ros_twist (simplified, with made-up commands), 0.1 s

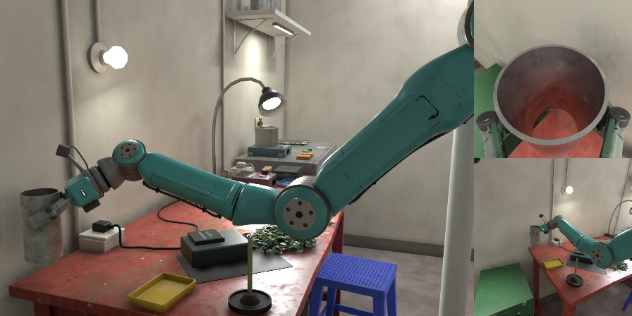R 1151 127 146, 65 61 -45, 68 -73 0, 74. Camera 462 796 413, 33 -93 -16, -94 -34 0

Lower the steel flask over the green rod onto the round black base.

twist: {linear: {x: -0.162, y: -0.011, z: 0.050}, angular: {x: 0.00, y: 0.01, z: 0.14}}
gripper: {position: 0.060}
